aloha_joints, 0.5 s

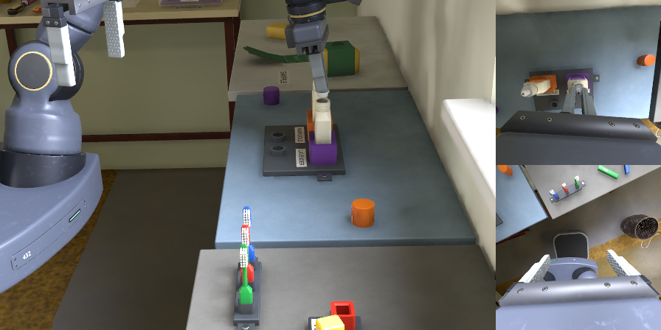R joints -18 10 17 83 -20 99 34, 376 -127 341, 0 0 -100, 0 -100 0, 110. L joints 12 24 1 81 -22 62 6, 533 367 160, 18 3 -98, 18 -98 0, 11. Torso joints 487. Camera 906 -938 625, -34 84 -42, 93 35 -4
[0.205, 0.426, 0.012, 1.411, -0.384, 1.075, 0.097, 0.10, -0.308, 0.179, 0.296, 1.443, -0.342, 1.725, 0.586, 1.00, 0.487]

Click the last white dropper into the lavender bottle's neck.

[0.217, 0.450, 0.005, 1.442, -0.388, 1.018, 0.101, 0.00, -0.308, 0.180, 0.296, 1.442, -0.342, 1.725, 0.587, 1.00, 0.487]
